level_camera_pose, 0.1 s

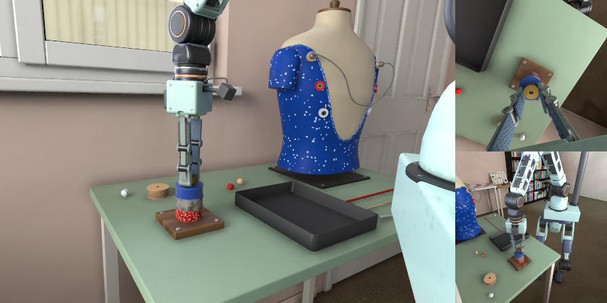R -71 173 600, 0 100 0, -27 0 -96, 30. Base. Camera 286, 1 21 98, 100 -4 0
R482543400500600500473500404030 B500500500

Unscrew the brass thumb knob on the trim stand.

R483543400500600500521500402000
